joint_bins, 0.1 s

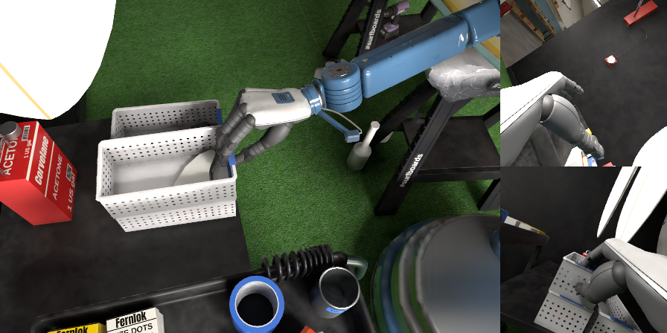R joints -35 31 21 111 -29 -6 76, 550 -592 163, 70 -4 -72, 68 -27 68, 9, tips 21 49 176, 34 86 178, 9 74 178, -14 61 80, -31 59 72. L joints -25 12 -20 132 -32 -9 127, 536 44 379, 55 -82 14, -82 -56 -4, 136, tips 21 15 175, 30 -148 177, 6 -149 178, -18 -150 173, -40 -147 146. Torso joints 312. Camera 743 -235 812, -29 -42 -86, -84 54 2

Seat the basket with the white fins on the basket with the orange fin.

128 128 128 128 128 128 128 20 128 128 128 128 129 128 128 129 128 128 128 128 128 128 128 128 128 128 128 128 128 128 255 128 128 128 128 128 128 128 128 128 128 128 128 128 128 128 128
